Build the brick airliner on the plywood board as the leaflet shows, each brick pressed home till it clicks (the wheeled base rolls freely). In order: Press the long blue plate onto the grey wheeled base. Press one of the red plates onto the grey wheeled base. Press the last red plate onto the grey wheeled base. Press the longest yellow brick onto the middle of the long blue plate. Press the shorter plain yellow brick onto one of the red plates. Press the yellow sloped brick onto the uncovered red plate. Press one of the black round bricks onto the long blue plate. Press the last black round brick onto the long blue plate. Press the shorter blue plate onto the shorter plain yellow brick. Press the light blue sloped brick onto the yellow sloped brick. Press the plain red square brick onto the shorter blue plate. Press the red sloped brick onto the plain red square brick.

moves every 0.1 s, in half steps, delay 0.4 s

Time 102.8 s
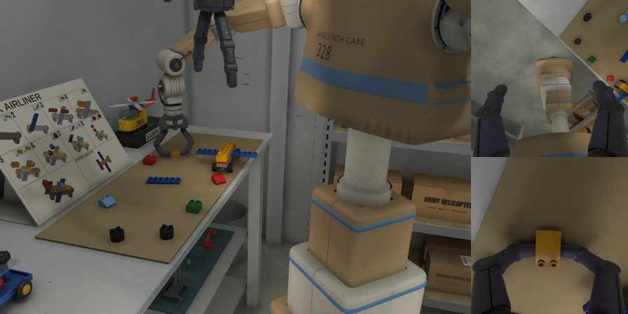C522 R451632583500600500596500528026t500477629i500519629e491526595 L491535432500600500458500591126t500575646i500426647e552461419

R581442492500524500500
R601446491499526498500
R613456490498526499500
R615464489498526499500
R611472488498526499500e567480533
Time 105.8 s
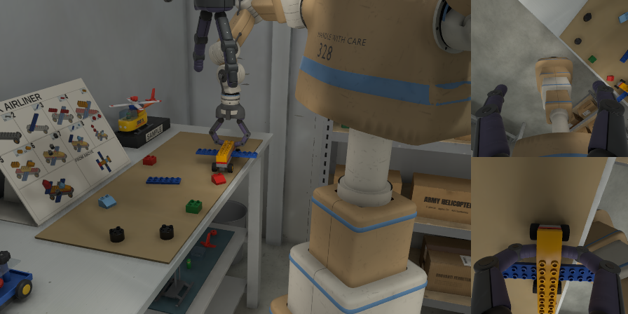C522 R496622579499600501598501482026t500478629i500520630e516515614 L491535431500600500458500591126t500575646i500426647e552461419

R504512501
R504502501
R504494501
R504494501
R504494499
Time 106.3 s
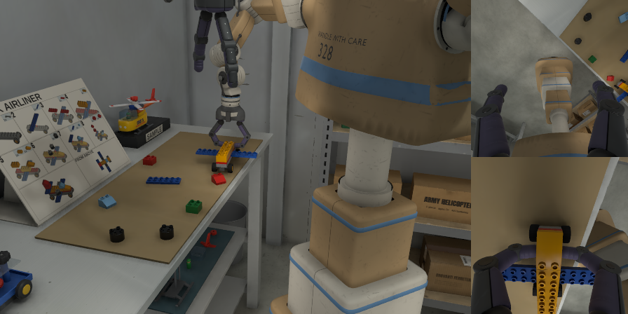C522 R496624579498600501598502482025t500478627i500520627e515515613 L491535431500600500458500591126t500575646i500426647e552461419

hold
hold
hold
hold
R502496499t500511495i500482492
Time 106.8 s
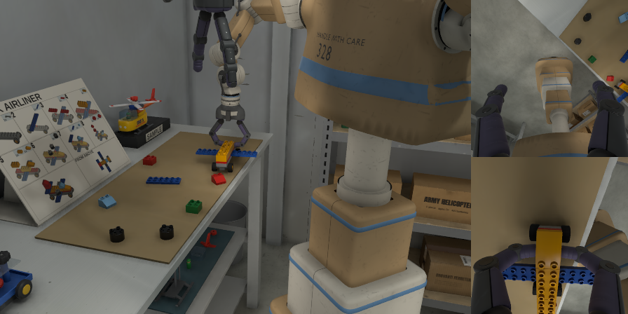C522 R496623579499600501598502482025t500478629i500519628e516515614 L491535432500600500458500591126t500575646i500426647e552461419

R502494499t500503499i500495499
R502492499t500499500i500501500
R504490499t500497500i500503500
R503482497t500494500i500506500
R501470498t500491500i500510500
